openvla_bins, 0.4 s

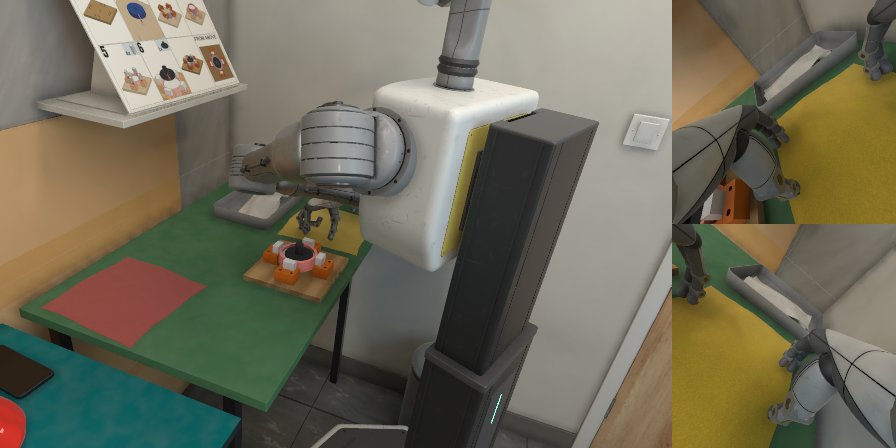R 17 -58 1569, -11 88 46, -93 -25 26, 61, tips 12 12 135, 25 89 136, 7 89 136, -11 44 71. L -50 23 1399, -11 88 46, 94 24 -25, 60, tips 12 -13 134, 26 -89 136, 7 -89 135, -11 -43 72. Base. Camera 696, 10 -88 -46

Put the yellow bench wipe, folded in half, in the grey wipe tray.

126 128 128 128 128 128 150 128 128 128 128 128 128 128 128 128 128 128 128 127 129 128 128 128 128 147 128 128 128 128 128 128 128 128 128 128 128 128 128 128 128
